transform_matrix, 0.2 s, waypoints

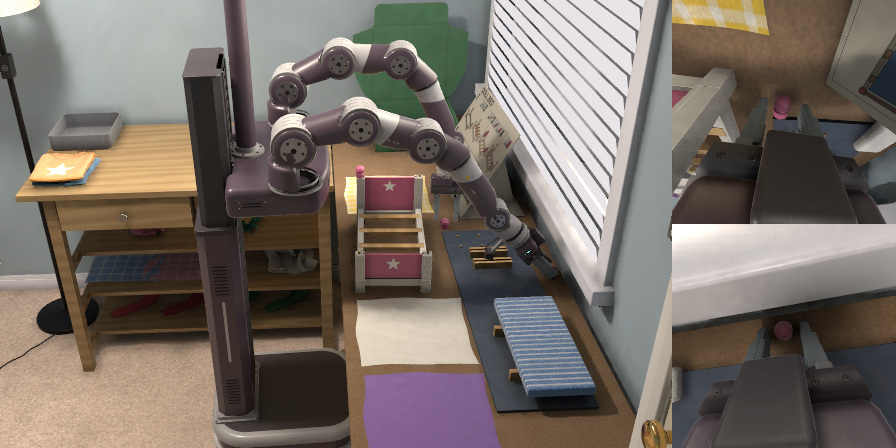R 702 -212 792, 68 -3 -74, -4 -100 0, 45. L 495 78 793, -4 -21 -98, 98 -18 0, 45. Base. Camera 50 -1794 1876, 6 86 -50, 100 -8 -2
right matrix: 0.735 -0.040 0.677 0.702 -0.028 -0.999 -0.028 -0.212 0.677 0.002 -0.736 0.792; gripper: 0.045
left matrix: 0.173 0.984 -0.041 0.495 0.961 -0.178 -0.213 0.078 -0.217 -0.003 -0.976 0.793; gripper: 0.045
base: 0.000 0.000 0.000

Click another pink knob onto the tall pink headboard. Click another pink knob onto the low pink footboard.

right matrix: 0.735 -0.040 0.677 0.704 -0.028 -0.999 -0.028 -0.212 0.677 0.002 -0.736 0.791
left matrix: 0.173 0.984 -0.041 0.495 0.961 -0.178 -0.213 0.078 -0.217 -0.002 -0.976 0.791; gripper: 0.044
